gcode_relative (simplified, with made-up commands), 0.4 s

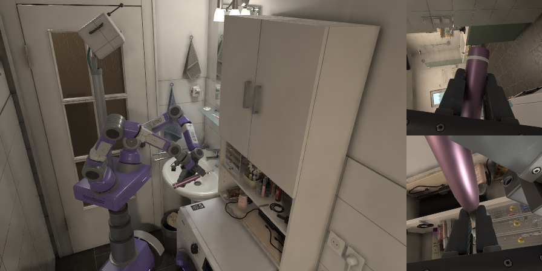R 557 37 321, 58 39 -71, -55 83 0, 11. L 462 -26 271, 1 -96 -26, 22 26 -94, 28. Camera 1013 -1198 1163, -31 85 -43, 93 36 2

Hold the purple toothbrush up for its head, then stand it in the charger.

T1 G91 G1 X2.5 Y2.3 Z0.7 A0.0 B0.0 C0.0 S0.0
T2 G91 G1 X0.0 Y0.1 Z0.0 A0.0 B0.0 C0.0 S0.4
